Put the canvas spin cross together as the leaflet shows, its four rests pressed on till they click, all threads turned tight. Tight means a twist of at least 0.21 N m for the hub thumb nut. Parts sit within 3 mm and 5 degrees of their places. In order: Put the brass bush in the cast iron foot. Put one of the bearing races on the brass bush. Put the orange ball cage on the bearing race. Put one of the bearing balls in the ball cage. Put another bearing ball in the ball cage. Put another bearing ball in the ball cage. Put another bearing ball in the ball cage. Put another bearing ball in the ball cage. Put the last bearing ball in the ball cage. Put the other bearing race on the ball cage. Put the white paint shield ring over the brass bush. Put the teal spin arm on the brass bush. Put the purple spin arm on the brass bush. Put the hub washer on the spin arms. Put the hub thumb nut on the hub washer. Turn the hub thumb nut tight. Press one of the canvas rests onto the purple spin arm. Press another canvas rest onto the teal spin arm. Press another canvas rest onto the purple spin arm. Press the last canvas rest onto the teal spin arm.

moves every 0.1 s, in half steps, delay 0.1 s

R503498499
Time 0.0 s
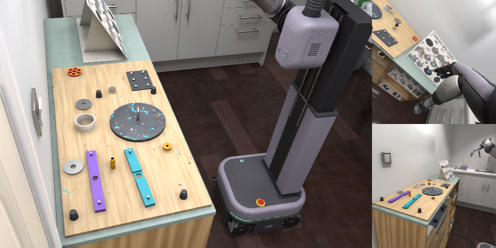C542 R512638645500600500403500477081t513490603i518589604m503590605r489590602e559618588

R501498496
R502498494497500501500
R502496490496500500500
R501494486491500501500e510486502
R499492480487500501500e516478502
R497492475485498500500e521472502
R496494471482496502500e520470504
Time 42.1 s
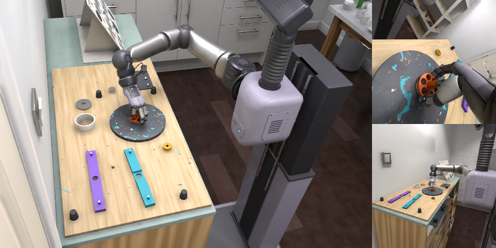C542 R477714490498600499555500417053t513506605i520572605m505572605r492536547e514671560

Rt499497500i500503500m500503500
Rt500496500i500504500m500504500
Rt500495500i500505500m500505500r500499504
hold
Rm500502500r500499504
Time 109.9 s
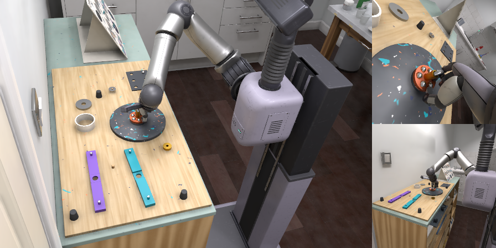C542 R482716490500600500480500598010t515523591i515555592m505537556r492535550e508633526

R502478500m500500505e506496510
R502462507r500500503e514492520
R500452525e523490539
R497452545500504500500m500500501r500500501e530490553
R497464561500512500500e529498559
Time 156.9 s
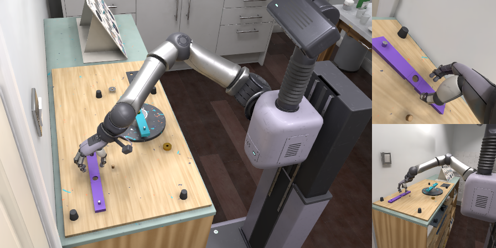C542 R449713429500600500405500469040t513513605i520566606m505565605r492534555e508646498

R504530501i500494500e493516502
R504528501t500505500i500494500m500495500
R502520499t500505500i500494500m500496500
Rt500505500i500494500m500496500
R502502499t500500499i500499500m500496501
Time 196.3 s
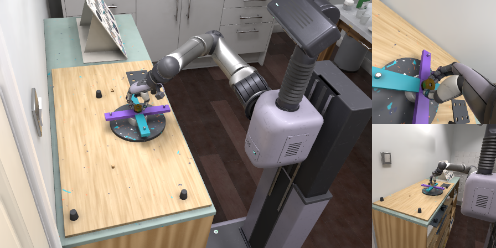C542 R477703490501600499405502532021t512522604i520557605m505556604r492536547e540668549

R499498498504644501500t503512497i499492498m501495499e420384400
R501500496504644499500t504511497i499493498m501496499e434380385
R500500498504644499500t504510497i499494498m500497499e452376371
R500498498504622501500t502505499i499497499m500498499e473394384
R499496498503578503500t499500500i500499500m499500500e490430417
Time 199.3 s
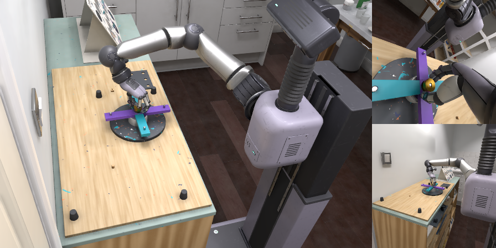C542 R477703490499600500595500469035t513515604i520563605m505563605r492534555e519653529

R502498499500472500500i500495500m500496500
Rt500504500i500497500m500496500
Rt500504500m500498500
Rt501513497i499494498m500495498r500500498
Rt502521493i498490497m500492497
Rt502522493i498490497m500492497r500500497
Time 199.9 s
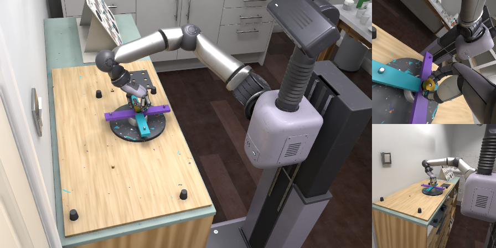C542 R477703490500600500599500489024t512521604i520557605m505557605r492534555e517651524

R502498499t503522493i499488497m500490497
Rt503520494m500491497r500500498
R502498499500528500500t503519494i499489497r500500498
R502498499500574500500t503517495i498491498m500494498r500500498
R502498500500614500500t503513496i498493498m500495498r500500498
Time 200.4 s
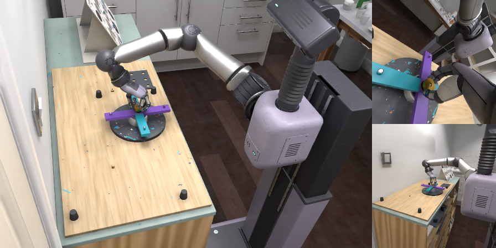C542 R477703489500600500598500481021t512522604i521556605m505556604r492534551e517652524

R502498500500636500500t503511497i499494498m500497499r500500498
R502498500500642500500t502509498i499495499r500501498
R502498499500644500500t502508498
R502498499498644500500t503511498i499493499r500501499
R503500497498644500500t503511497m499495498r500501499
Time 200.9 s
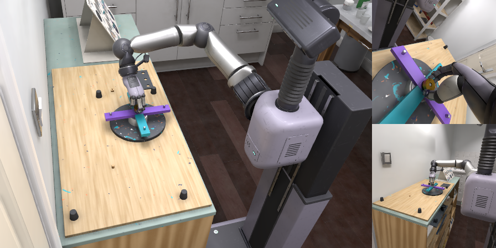C542 R477703490500600501538501408023t512522604i520557605m505557605r492535548e529657539

R503500497498644501500
R501500496498642501500i499493498m500495499e567618539
R501498496500644502500
R501498496500644502500t503513497i499493498r500501499
R501498496500646502500t504514497m500495499
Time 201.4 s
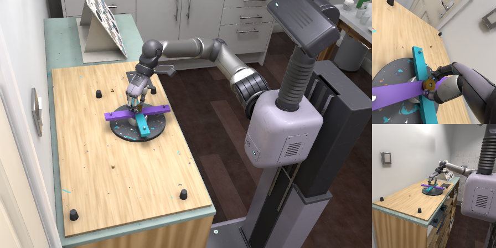C542 R477703490501600501439502421022t512521604i520556605m505557605r492536547e545678551

R500498498499646504500m500494498
R500498498501646502500
R499498498501644502500t504513497m500495498
R499498496501644502500t503511497
R499498498503644503500i499494498m500496499
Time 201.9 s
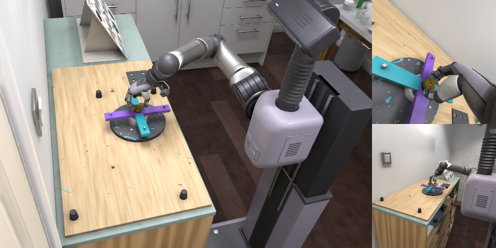C542 R477703490502600499401502514022t512522604i520557605m505557604r492536546e543673550

R499498498503646503500t503510497
R499498498504644501500t503510498e422380398
R499500496504644501500t504512497i499493499e437378381
R500498498504644499500t504515496i499492498m499494498e455374367
R500496498504618501500t502507498i499496499m500497499e473400384
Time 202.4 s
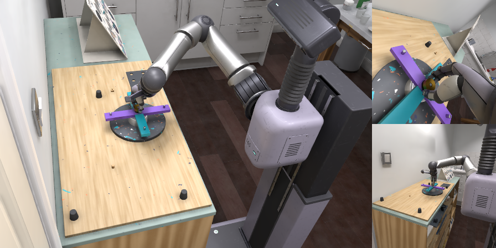C542 R477704490501600498462502593022t513521604i520557605m505557605r492536546e527647533

R498496500504572501500t499499500i500500499m501500500
R498496500501502502500t499498500i500501500m501502500
R500498500500432502500t500497500i500503500m500503500
R502498500500386500500t501496500i500504500m500504500e548514572
R502498499502362500500e562540600
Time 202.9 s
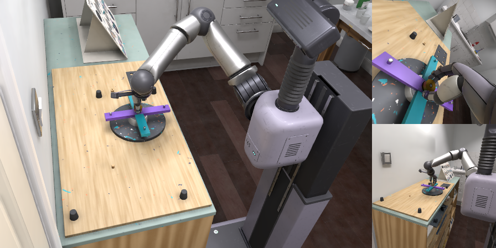C542 R476704490500600499480501598028t512518604i520559605m506559605r492536546e525634521

R503498497502356500500i500502500r500499502e564590623
R503498497501356502500i500502500m500502500r500499504
R503498497500362502500r500499504e566682615
R502498492500370502500r500499505
R500500492501374502500r500499504e545698550
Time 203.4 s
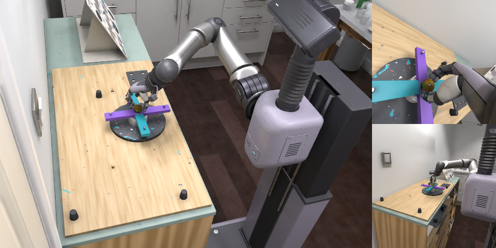C542 R477703490501600499406501533034t512516604i521563605m506563605r492535550e539653545

R500502494502370500500r500499504e543646525
R501502504502366500500e542584514
R500498506501360502500
R499498504500356502500r500500501
R498496500500354502500
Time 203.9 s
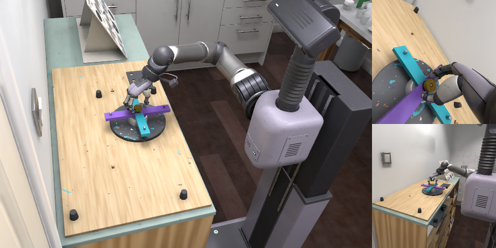C542 R477704490501600501420501441034t512516604i520563605m506563605r492534555e547681551

R499498498498354501500
R499496498498356501500
R500496498498356501500
R501496496498356501500
R501498494498354501500
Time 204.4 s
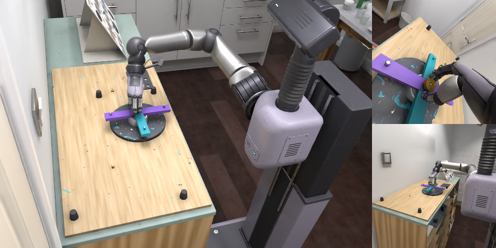C542 R477704490500600502512501401034t512516604i520563605m506563605r492534555e538666547

R499498494498354500500
R499498496498354500500
R501498496498354500500
R501498496499366498500t500504500i499496500m500496500
R503498497500406498500
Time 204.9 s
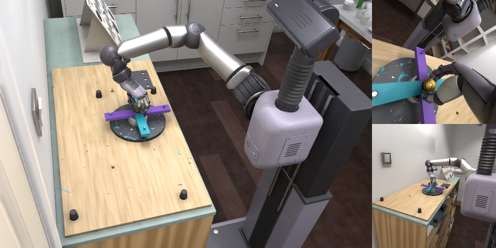C542 R477704490499600500593501463034t512516604i520563605m506563605r492534555e520652529

Rt500504500i500496500m500496500
Rt500504500i500496500m500496500
Rt500501500i500499500m500499500
Rt501508498i499498499m500497499r500500499
Rt502517495i499494498m499494497r500500497
Rt502522493i499490498m499491497
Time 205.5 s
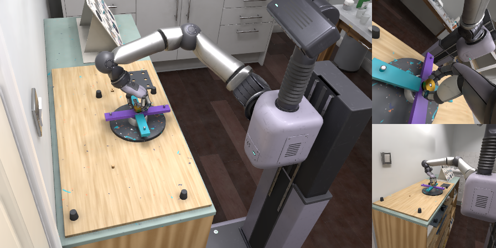C542 R477703490500600500600500493025t512520604i520558605m506558605r492534555e516650523

hold
R502496499500530502500t502521494i499489498m500490497r500500498
R502498499500574502500t501518495i499491498m500491498r500500498
R502498499500614502500t500515496i499493498m500493498r500500498
R502498499500636500500t500511497i499495498m500494498r500500498
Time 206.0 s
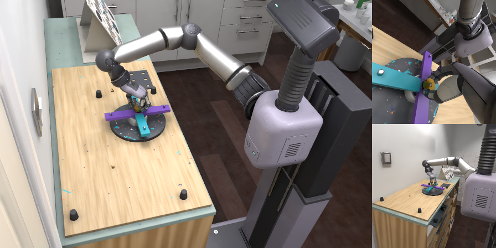C542 R477703490500600500597500477022t513522604i520557605m505557605r492534551e518651525

R502498499498644500500t501509498i499496499m500496499r500500498e572538590
R500498498498646500500t501508498i499497499r500500498
R500500498498646500500t501507499r500501498
R501500496498644500500t501508498m500495498
R501500496498644500500t502511498i499494499m500493498
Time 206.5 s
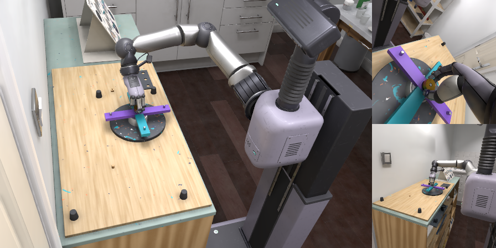C542 R477703490499600501531501405023t512522604i520557605m505558605r492534548e533658543

R500500494498644500500t502513496i499493498m500492497r499501499e568622542
R499498496498646500500t502514496
R499498498498646501500
R499498498500646502500i499495499
R500498498500646502500t503516496i499494499
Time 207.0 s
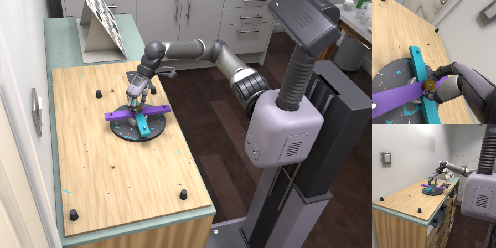C542 R477704490501600501433501426022t512522604i520556604m506557605r491536547e547680551

R500498500500646502500
R498498500500648502500
R499498498500648502500t503514496e424380457
R499498498501646502500t502513497m499493498
R498500500501646502500t501512497i499494499
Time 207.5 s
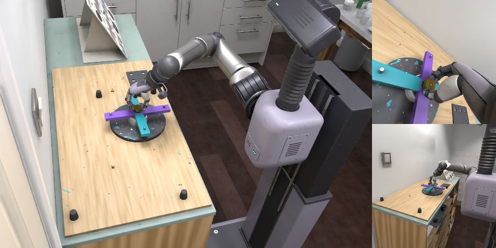C542 R477704490501600500403501523022t513522604i520557605m506557605r491536547e540668548

R500500498501646502500t501511497i499495499m499494498e420386400
R500500498502646500500t501511497i499496499e438380386
R502500499502644500500t501509498m500496499e456376372
R502498500501616502500t501504499i500498499m500498499e476398387
R500496500501572502500t500499500i500499500m500499500
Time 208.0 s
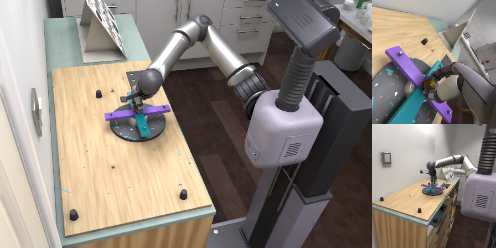C542 R477704489501600500472501596022t512522604i520557605m505557605r491536547e524642527

R502496500500502502500t500498500i500501500m500501500
R502498500500434502500t500497500i500503500m500503500
R502498499500386500500t500496500i500504500m500504500
R502498499500364500500t500496500i500505500m500504500r500499502e563534596
R503498497500360500500r501498505e568572616
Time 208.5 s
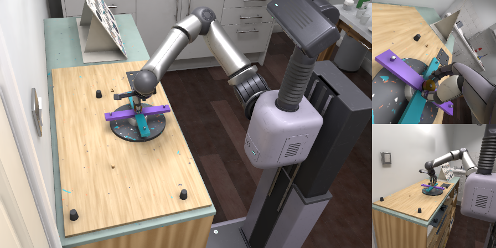C542 R476704490500600500471500596030t513517604i520559605m505560605r491536547e527634524

R503498497500362502500m500502500r501498506
R501498494500370502500e562660614
R502498492501380502500r500500504
R501500494501390502500
R501502496502386500500e538668530
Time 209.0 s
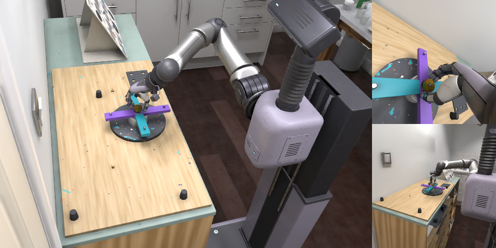C542 R477703490500600499404501529035t513515604i520563605m505563605r492534554e541659547

R500502500502376500500e541608516
R501500502502366500500
R501498504500360502500t500501500e517506506
R500496502500356502500
R498498500498356501500
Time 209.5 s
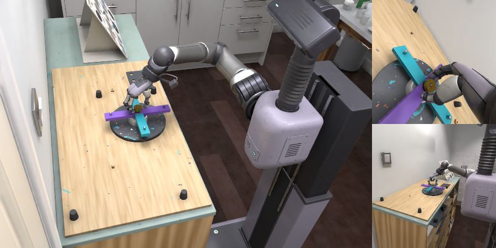C542 R477704490502600501419502442035t513515604i520563605m505563605r492534555e547681552

R497496497498356501500
R499496496498356501500
R499496496498356501500
R501496496498354501500
R501498496498354501500
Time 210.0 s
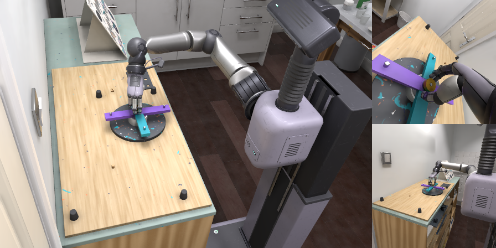C542 R477704490501600501510501401035t513516604i520563605m505563605r492534555e536665546

R501498496498354500500
R501498496498356500500
R501498496500356500500
R501498496500386500500t500505500i500496500m500496500
R501498496500432498500
